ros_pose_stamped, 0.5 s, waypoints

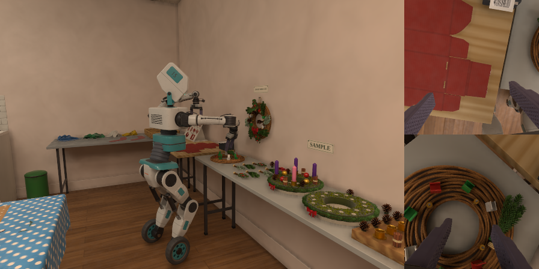R 517 -206 98, 12 42 -90, 95 21 23, 68. L 484 194 316, 0 0 -100, 0 -100 0, 128. Base. Camera -1055 -1729 535, 63 76 -14, 77 -64 -2
right_pose: {position: {x: 0.5172, y: -0.2061, z: 0.0979}, orientation: {x: -0.595, y: -0.772, z: -0.208, w: 0.080}}
right_gripper: {position: 0.0677}
left_pose: {position: {x: 0.4836, y: 0.1944, z: 0.3156}, orientation: {x: 1.000, y: 0.000, z: -0.001, w: 0.000}}
left_gripper: {position: 0.1280}
base: {forward: 0.0000, left: 0.0000, turn_left: 0.000}

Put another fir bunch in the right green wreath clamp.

right_pose: {position: {x: 0.4185, y: -0.3183, z: 0.0975}, orientation: {x: -0.253, y: -0.952, z: -0.069, w: 0.157}}
left_pose: {position: {x: 0.4837, y: 0.1941, z: 0.3164}, orientation: {x: 1.000, y: 0.000, z: 0.000, w: 0.000}}
base: {forward: -0.0001, left: 0.0000, turn_left: 0.000}
